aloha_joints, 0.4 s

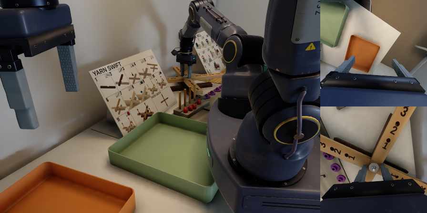R joints 61 54 -22 46 13 63 54, 262 -764 85, 0 0 -100, 76 -64 0, 41. L joints 3 8 0 87 -20 84 -1, 419 323 405, 0 0 -100, 0 100 0, 110. Torso joints 595. Base. Camera 226 628 540, 12 -90 -42, -99 -12 -3
[0.057, 0.140, 0.004, 1.517, -0.351, 1.472, -0.020, 1.00, 1.070, 0.939, -0.383, 0.807, 0.226, 1.099, 0.950, 0.37, 0.595, 0.000, 0.000, 0.000]

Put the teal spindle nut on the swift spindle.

[0.058, 0.140, 0.004, 1.517, -0.351, 1.472, -0.021, 1.00, 0.976, 0.758, -0.396, 1.023, 0.176, 1.071, 0.892, 0.37, 0.595, 0.000, 0.000, 0.000]
